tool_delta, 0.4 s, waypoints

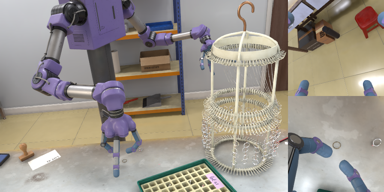R -157 653 873, 0 100 0, 100 0 -7, 26, tips 0 -23 163, 146 0 157, 0 23 163, -146 0 157. L 415 560 1579, 22 64 -74, -96 1 -27, 195, tips 0 110 179, 110 0 179, 0 -110 179, -110 0 179. Camera 1458, -4 42 91, 99 11 0

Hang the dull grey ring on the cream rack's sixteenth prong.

R501502548500500500499t500500500i500500499m500499500r500500499 L500500500
